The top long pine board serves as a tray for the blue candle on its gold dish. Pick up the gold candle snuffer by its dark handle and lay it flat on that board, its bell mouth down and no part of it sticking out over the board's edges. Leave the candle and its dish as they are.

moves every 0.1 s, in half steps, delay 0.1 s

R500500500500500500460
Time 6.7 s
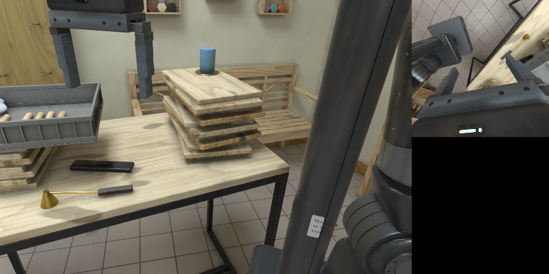C528 R467532343500600500404500530110e567483332

R498506504500500500460
R495514510500500500460
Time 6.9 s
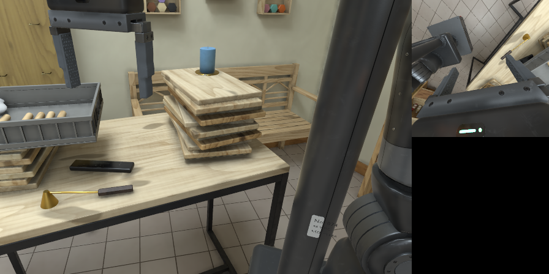C528 R467532343500600500404500529110e567483332

R488532522500504500500
R480550534501508501500
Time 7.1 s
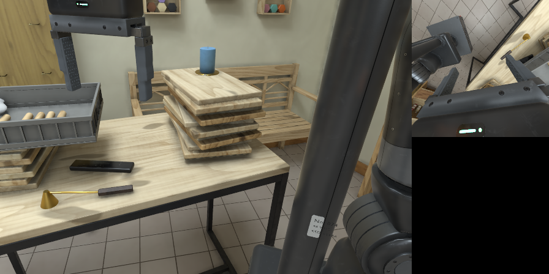C528 R466535345500600500405500530101e566483333

R474568545501518504460
R470576551502528509460
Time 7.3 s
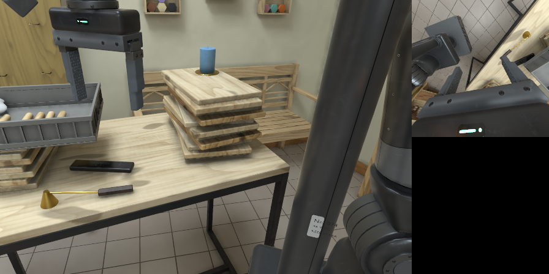C528 R463542349499600500407499535083e564484334

R469580555504534507460
R469578555505536509460
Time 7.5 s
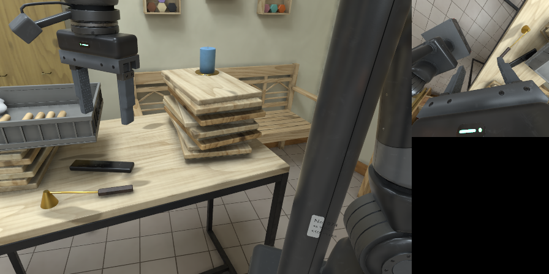C528 R460550355496600502412496547065e561484335

R470578554505536509466
R472578552505536509500
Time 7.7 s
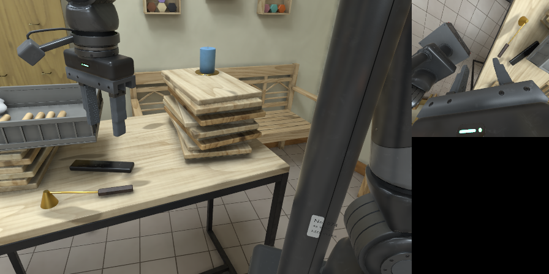C528 R457558360494600504419493557047e558485336

R472578552507538507500
R472578552510538508500
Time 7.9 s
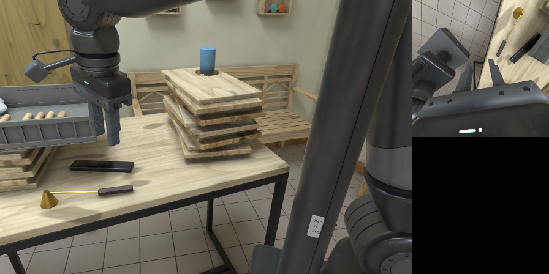C528 R454567366492599507427490568031e554486337

R473578551510536508500
R473578551508536506500
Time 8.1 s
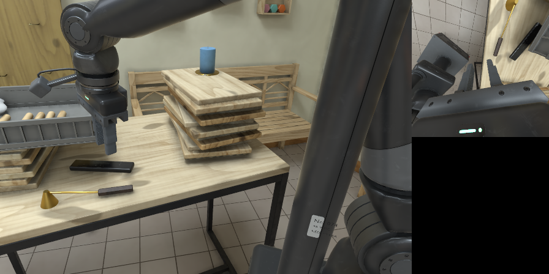C528 R451575371491599511437486576031e549488338

R475578552508536506500e445520504
R475578552508536506500
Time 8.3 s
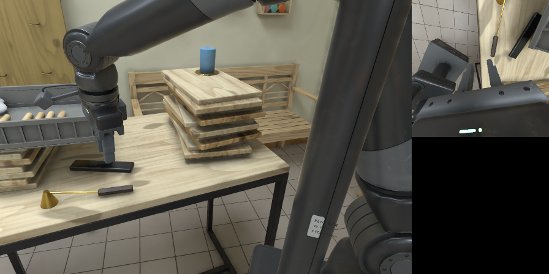C528 R448583377491598515448483584031e543490339

R477578553508536506500
R476584554508534503500
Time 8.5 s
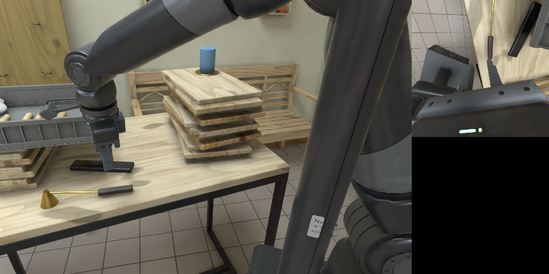C528 R446591382491598519460479589031e537492340

R478582547507526502500
R481576541504516502500
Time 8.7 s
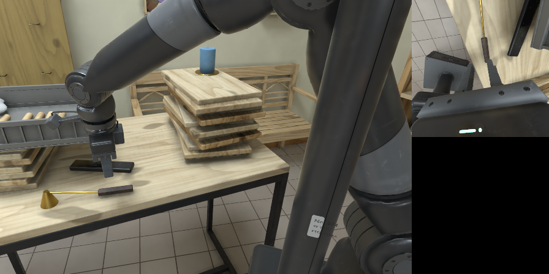C528 R443600387493597522469477592031e530496341

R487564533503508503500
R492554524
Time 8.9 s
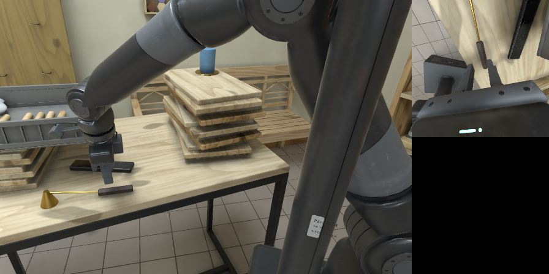C528 R442607391493597523472476593031e525499342

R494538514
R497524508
